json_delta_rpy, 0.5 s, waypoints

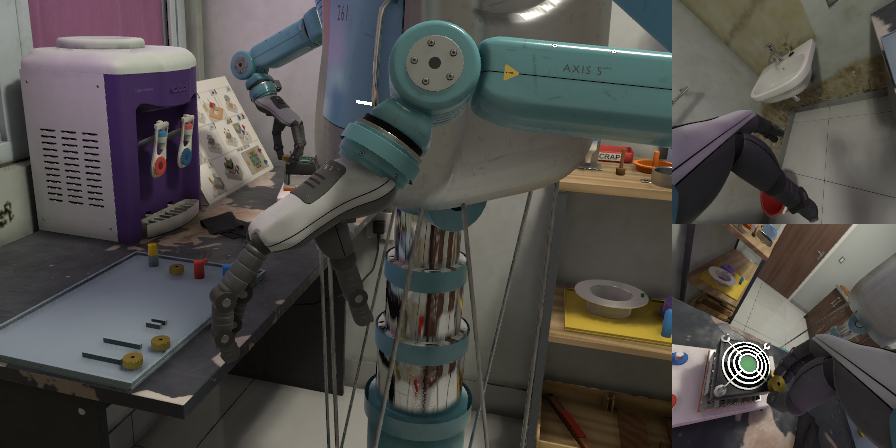R -15 -615 843, 0 0 -100, -39 92 0, 24, tips 15 28 125, 24 66 125, 6 66 125. L 350 340 921, 0 0 -100, -100 0 0, 96, tips 15 12 123, 21 -106 124, 4 -106 125. Base. Camera 533 788 1163, -41 -86 -31, -90 43 2

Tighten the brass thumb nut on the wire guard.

{"right": {"position": {"x": 0.7, "y": -1.0, "z": -0.8}, "rotation": {"roll": 0.0, "pitch": 0.0, "yaw": -24.6}, "grip": 0.02, "thumb": {"thumb_x": 1.6, "thumb_y": 14.6, "thumb_z": -3.8}, "index": {"index_x": -0.7, "index_y": -7.7, "index_z": -1.5}, "middle": {"middle_x": 0.0, "middle_y": -8.0, "middle_z": -1.8}}, "left": {"position": {"x": 0.0, "y": 0.0, "z": 0.1}}, "base": {"forward": -0.2, "left": 0.1, "turn_left": 0.0}}
